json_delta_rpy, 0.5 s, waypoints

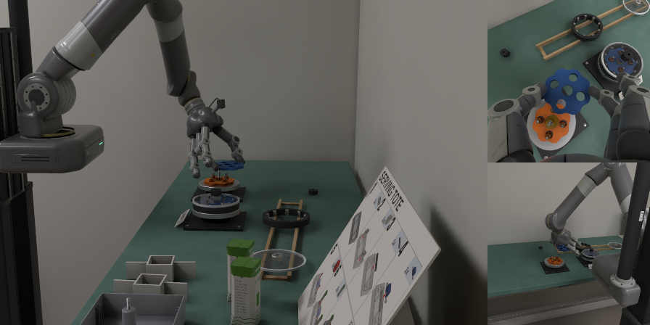R 505 166 121, 50 -41 -76, -64 -77 0, 78, tips 0 -54 176, 30 95 177, 0 47 178, -30 98 175. Base. Camera 640 -1629 519, -5 97 -22, 100 5 0

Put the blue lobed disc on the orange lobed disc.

{"arm": {"position": {"x": -31.6, "y": 69.8, "z": -23.8}, "rotation": {"roll": 0.4, "pitch": -0.1, "yaw": 14.5}, "grip": 0.42, "thumb": {"thumb_x": 0.0, "thumb_y": 10.3, "thumb_z": -1.0}, "index": {"index_x": 0.0, "index_y": -0.4, "index_z": 0.2}, "middle": {"middle_x": 0.0, "middle_y": -15.0, "middle_z": -2.0}, "ring": {"ring_x": 0.0, "ring_y": 0.3, "ring_z": -0.1}}, "base": {"forward": -0.2, "left": 0.0, "turn_left": 0.0}}
